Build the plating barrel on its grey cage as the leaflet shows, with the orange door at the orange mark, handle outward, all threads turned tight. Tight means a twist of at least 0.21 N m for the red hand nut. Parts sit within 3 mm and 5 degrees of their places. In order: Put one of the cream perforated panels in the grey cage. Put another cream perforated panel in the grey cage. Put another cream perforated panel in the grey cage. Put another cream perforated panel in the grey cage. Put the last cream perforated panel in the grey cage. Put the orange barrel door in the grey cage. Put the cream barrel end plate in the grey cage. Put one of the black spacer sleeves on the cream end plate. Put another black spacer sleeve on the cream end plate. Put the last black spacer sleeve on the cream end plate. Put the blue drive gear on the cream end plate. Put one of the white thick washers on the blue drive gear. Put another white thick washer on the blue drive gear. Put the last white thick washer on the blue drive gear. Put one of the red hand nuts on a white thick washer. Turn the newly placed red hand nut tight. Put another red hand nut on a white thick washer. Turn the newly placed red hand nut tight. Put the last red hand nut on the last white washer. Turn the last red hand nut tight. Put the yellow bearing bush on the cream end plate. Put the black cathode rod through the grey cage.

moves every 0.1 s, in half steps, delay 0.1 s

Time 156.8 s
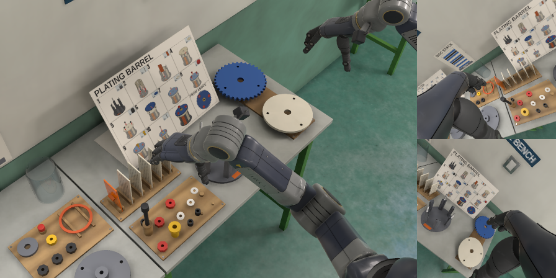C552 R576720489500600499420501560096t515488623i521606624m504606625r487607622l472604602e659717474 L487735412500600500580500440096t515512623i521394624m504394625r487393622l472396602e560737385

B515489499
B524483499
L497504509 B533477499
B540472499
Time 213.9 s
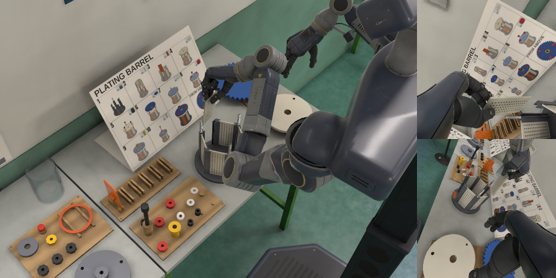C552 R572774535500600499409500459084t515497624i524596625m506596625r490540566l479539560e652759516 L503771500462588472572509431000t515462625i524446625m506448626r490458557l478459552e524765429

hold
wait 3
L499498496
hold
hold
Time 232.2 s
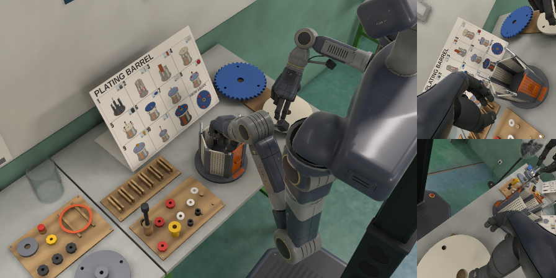C552 R566810524501600499453499412084t515497624i524596625m506596625r490540566l479539560e643763517 L511779460481598496528501404016t515469624i524438626m506438625r490459566l479461559e557779389

R501518497 L455508439501532485500
L455506439499532485500
L457506441499530485500
L460506448500528487500
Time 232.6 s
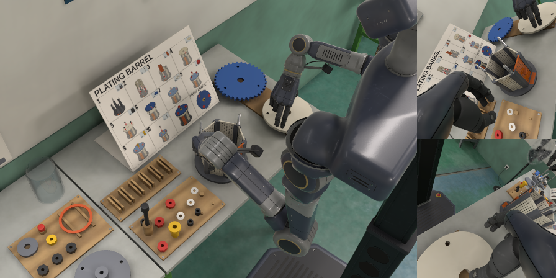C552 R566815524501600499459499409084t515497624i524596625m506596625r490540566l479539560e641764517 L501781447492600500504500400016t515469624i524438626m506438625r490459566l479461559e554780396

L470500466499520492500e449496513
L483498480499512496500e460498480
R501500497 L492502482497508497500e471500463
L497504484497504497500e482500472
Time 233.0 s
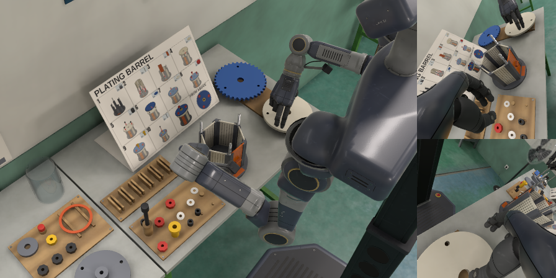C552 R566815524501600499459499409084t515497624i524596625m506596625r490540566l479539560e642764517 L495782439498600501488501401016t515469624i524438626m506438625r490459566l479461559e545779399

Le494500487
hold
hold
hold
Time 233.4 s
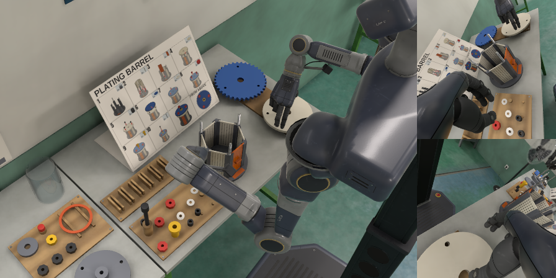C552 R566815523501600499459499409084t515497624i524596625m506596625r490540566l479539560e642764517 L494782437500600500486500401016t515469624i524438626m506438625r490459566l479461559e542779395

L501500497
hold
L501502497
hold
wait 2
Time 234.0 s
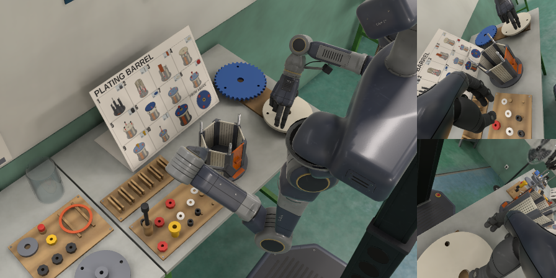C552 R566815523501600499459499409084t515497624i524596625m506596625r490540566l479539560e642764517 L494783437500600500487500401016t515469624i524438626m506438625r490459566l479461559e543779395

Lt500501500i500498500m500501499
Lt500511502i499486502m499509492
Lt500527502i496471501m499518474
Lt500534500i493464498m500518458
Lt500532497i494471496m501508461
Lt500521496i494484496m501501479
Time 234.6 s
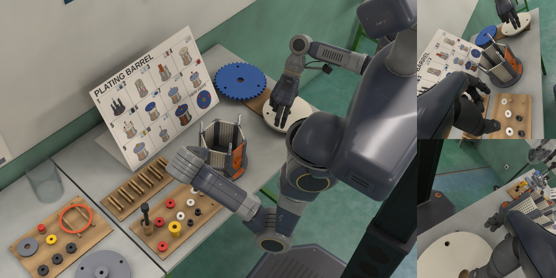C552 R566815523501600499459499409084t515497624i524596625m506596625r490540566l479539560e642764517 L494783437500600500487500401036t515486627i522417628m505453607r490459566l479461559e543779395

Li497494498m500500493
Lt500504499m500499496
hold
hold
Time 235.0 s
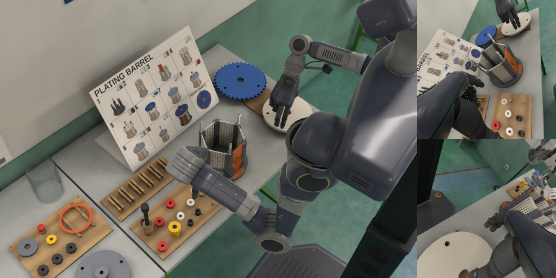C552 R566815523501600499459499409084t515497624i524596625m506596625r490540566l479539560e642764517 L494783437500600500487500401071t515512623i515395624m506458577r490459566l479461559e543779395

hold
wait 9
R500512500503498501500 L501508497t500489502i500513502
R501526502 L501516497t500483502i500518502
R501534502 L501514497t500485501i500516501
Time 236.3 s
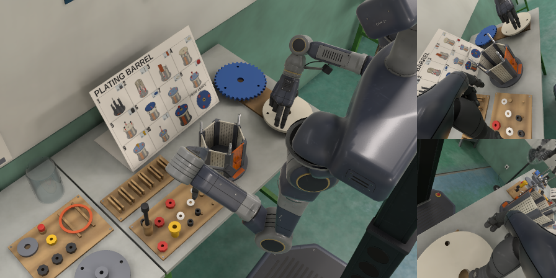C552 R566817524500600500459500409084t515497624i524596625m506596625r490540566l479539560e641764517 L494783437500600500487500401069t515510624i515397624m506456574r490459566l479461559e543779395

R500534500t500504500i500495500m500496500 Lt500490500i500512500
R500530500t500512500i500487500m500488500 Lt500491500i500511500
R502522499t500512500i500487500m500488500 Lt500488500i500512500
R501512497t500511500i500495500m500490500 Lt500489500i500512500
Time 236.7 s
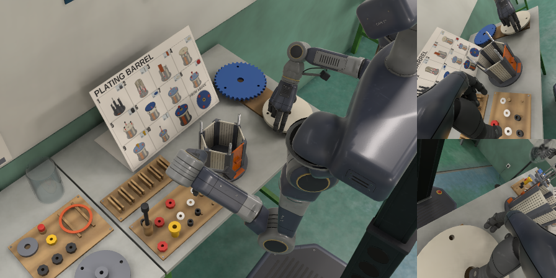C552 R566824524500600500459500409074t515502624i524590625m506592625r490540566l479539560e640765516 L494785437500600500487500401041t515493625i515417626m506456574r490459566l479461559e545779395

Rt500507501m500499500r500500499l500500499 Lt500491500i500511500
Rt501520500i499492500m500494499r500500497l500500497 Lt500492500i500505500
Rt502532497i499486500m500489498l501500497 Lt500498500
Rt502532497i499485500m500487498r500500497 Lt501493498i501510498m500500499l500500499
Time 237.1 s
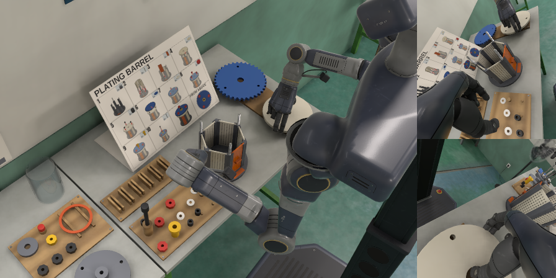C552 R566825524500600500459500409070t515503624i524588625m506588625r490540566l478539559e640766516 L494785437500600500487500401024t515482625i515430626m506456574r490459566l479461559e545779395

Rt502533496i498483499m500485498r500500497l501501498 Lt500497500i499502500m500500501l501500500
Ri498482499l501501498 L502498499t500493499i500505499m500501500
Rr500500497l500500498 Lt501486497i501511497m500500497r500500498l500499498
Ri499483499r500500497l500500498 L500498500t500499500i500498500m500499500r500500501l500500501
